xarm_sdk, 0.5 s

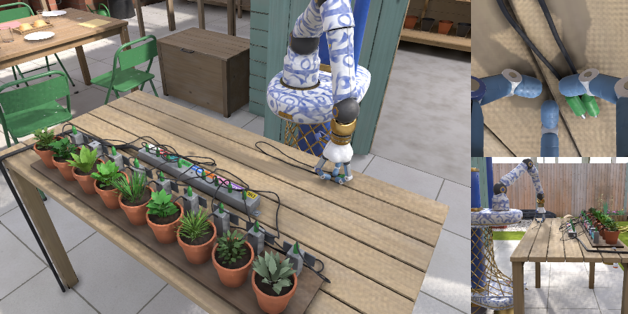R 366 307 6, 0 1 -100, -64 77 1, 19, tips 0 -17 133, 16 10 134, -14 9 133. Base. Camera 1261 596 736, -64 -50 -58, -60 80 -1
arm.set_servo_cartesian([365.6, 306.7, 6.1, 179.6, 0.2, -140.3])
arm.set_gripper_position(111)
arm.move_thumb(0.0, -16.7, 132.8)
arm.move_index(15.8, 9.6, 134.2)
arm.move_middle(-14.3, 8.6, 132.6)
base.move(0.0, 0.0, 0.0)

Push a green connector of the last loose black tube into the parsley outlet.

arm.set_servo_cartesian([359.2, 305.6, 12.2, 179.7, 0.2, -140.3])
arm.set_gripper_position(107)
arm.move_index(15.4, 9.1, 133.7)
arm.move_middle(-14.7, 9.0, 133.1)
base.move(0.1, 0.0, 0.0)
